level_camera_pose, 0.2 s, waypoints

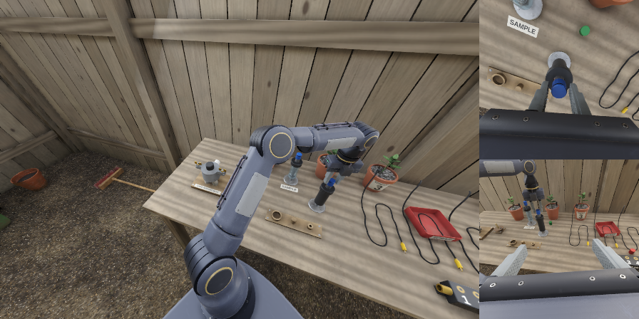R 433 344 -58, 15 36 92, 99 -1 -16, 110. L 376 507 419, -1 100 0, 100 1 -6, 34. Base. Head 46 43. Camera 696, 0 68 73, 100 0 0
R608586235515536592599499484110 L594627355499600500600501494034 B500500500 E500500

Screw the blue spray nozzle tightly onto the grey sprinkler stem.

R608586236 L594627355499600500600501507033
